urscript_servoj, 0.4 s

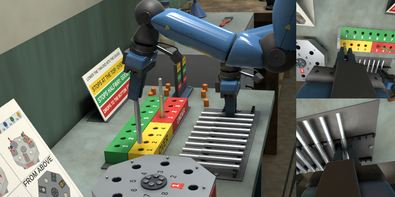R joints -21 -16 99 0 -83 26, 308 -130 26, -1 0 -100, -10 -99 0, 25. L joints -7 10 103 1 -97 -4, 541 151 207, 26 -6 -96, -20 -98 0, 13. Torso joints 827. Base. Camera 219 1328 681, 22 -90 -37, -98 -21 -8
servoj([-0.3587, -0.2846, 1.7258, 0.0013, -1.4458, 0.4591]) # right
rq_move(187) # right
servoj([-0.1300, 0.1707, 1.7948, 0.0211, -1.6936, -0.0687]) # left
rq_move(220) # left
set_torso([0.827])
set_base([0.000, 0.000, 0.0000])

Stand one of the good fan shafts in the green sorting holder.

servoj([-0.3594, -0.2830, 1.7146, 0.0015, -1.4344, 0.4598]) # right
rq_move(255) # right
servoj([-0.1301, 0.1707, 1.7967, 0.0210, -1.6950, -0.0685]) # left
rq_move(232) # left
set_base([0.000, 0.000, 0.0001])
